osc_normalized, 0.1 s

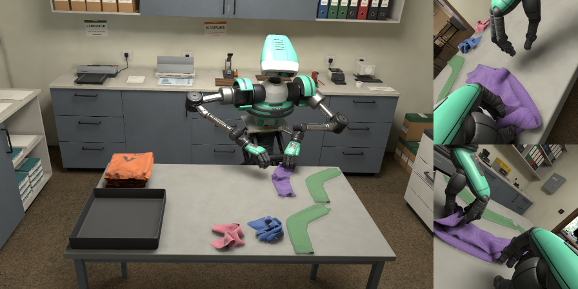R 475 -210 55, 29 25 -93, 69 61 38, 20, tips 15 29 124, 21 65 125, 4 65 125, -12 65 121, -28 68 110. L 454 -60 26, 3 -3 -100, -74 68 -4, 5, tips 16 -38 124, 21 -57 125, 4 -58 125, -13 -52 122, -28 -54 110. Base. Camera 2065 -936 1012, -86 25 -44, 26 96 3

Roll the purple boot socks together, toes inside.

[0.000, 0.000, 0.000, 0.000, 0.000, 0.000, 0.57, 0.000, 0.000, 0.000, 0.000, 0.000, 0.000, 0.000, 0.000, 0.000, 0.000, 0.000, 0.000, 0.000, 0.000, 0.000, 0.000, 0.000, 0.000, 0.040, 0.038, 0.000, 0.93, -0.003, 0.009, 0.002, 0.001, -0.011, 0.006, 0.000, 0.000, 0.000, 0.000, -0.010, 0.000, 0.000, -0.013, 0.000, 0.000, 0.000, 0.000]
